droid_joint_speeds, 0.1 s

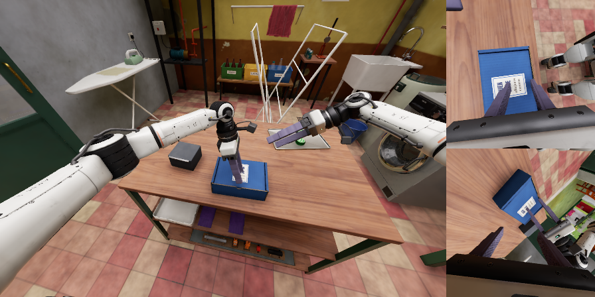R joints 84 37 -89 53 -41 73 -28, 603 -143 997, 1 78 -63, -56 52 64, 91. L joints 74 9 -76 60 -91 86 136, 512 -17 895, -18 -29 -94, -98 6 17, 53. Torso joints 392. Base. Head 6 43. Camera 152 9 1367, 73 8 -68, 11 -99 0

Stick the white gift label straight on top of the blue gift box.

[0.00, 0.01, 0.00, 0.02, 0.00, -0.01, 0.00, 0.29, -0.01, 0.09, 0.00, 0.18, 0.00, 0.01, 0.10, 0.59, 0.000, 0.000, 0.000, 0.00, 0.00, 0.00]
